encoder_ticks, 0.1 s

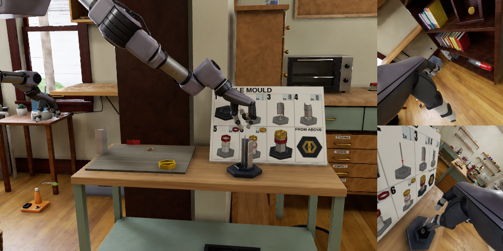R joints -22 54 69 9 -37 80, 294 -763 159, 0 -11 -99, 46 -88 10, 3, tips 15 33 124, 22 59 125, 5 43 74, -11 40 66, -27 37 59. L joints -30 -10 111 -6 -44 -5, 299 223 94, 0 0 -100, -100 0 0, 96, tips 15 12 123, 26 -105 124, 5 -106 125, -16 -106 122, -40 -102 103. Torso joints 659. Base. Camera -806 -1152 443, 85 47 -24, 48 -88 -2
1797,2659,2835,2153,1627,2962,3,15,33,124,22,59,125,5,43,74,-11,40,66,-27,37,59,1712,1932,3308,1983,1546,1989,96,15,12,123,26,-105,124,5,-106,125,-16,-106,122,-40,-102,103,659,0,0,2048

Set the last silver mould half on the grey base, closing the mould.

1705,2696,2972,2131,1642,2974,2,15,33,124,22,59,125,5,43,73,-11,40,66,-27,37,59,1712,1931,3308,1982,1546,1988,96,15,12,123,26,-105,124,5,-106,125,-16,-106,122,-40,-102,103,658,0,0,2048
